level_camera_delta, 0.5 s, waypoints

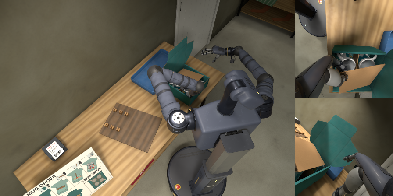R 407 1235 1165, -55 82 16, -79 -57 23, 96, tips 15 -12 123, 24 105 124, 6 106 125, -10 40 66, -21 39 60. L 250 1283 932, -2 39 92, -2 -92 39, 0, tips 15 -40 124, 24 -53 124, 7 -53 125, -10 -43 56, -22 -42 51. Base. Camera 1451, -5 84 54, 100 6 0

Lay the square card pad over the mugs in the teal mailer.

R500500500t500500500i500501500m500500500r500500499l500500500 L500524498505499500500t501485494i499506497m499508496r500501500l501501501 B500500500
